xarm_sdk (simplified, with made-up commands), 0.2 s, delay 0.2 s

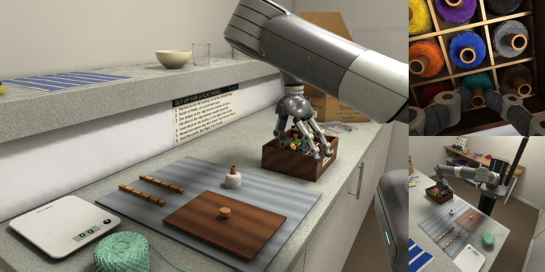R 352 -425 81, -7 4 -100, -86 51 8, 12, tips 0 -18 176, 30 108 169, 0 17 178, -30 108 169. Base. Camera 285 567 442, 33 -89 -31, -94 -35 -1
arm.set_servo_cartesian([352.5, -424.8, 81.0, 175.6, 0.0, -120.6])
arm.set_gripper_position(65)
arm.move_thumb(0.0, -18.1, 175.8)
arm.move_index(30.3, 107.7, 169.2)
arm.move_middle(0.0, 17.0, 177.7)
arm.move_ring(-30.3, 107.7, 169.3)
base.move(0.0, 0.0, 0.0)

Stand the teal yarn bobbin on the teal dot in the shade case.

arm.set_servo_cartesian([352.5, -424.9, 77.9, 175.7, -0.1, -120.6])
arm.set_gripper_position(88)
arm.move_thumb(0.0, -20.9, 175.7)
arm.move_index(30.3, 107.4, 169.5)
arm.move_middle(0.0, 19.6, 178.0)
arm.move_ring(-30.3, 108.6, 169.2)
